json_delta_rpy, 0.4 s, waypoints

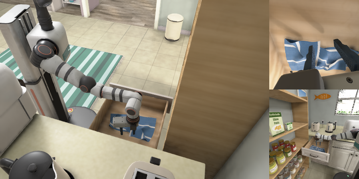R 548 -348 776, 1 0 -100, -99 -14 -1, 54. Camera 581 -949 1699, -4 71 -70, 100 8 3

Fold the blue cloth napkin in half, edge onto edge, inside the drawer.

{"arm": {"position": {"x": 6.1, "y": 3.1, "z": 5.6}, "rotation": {"roll": 0.4, "pitch": -0.2, "yaw": -10.4}, "grip": 0.56}}
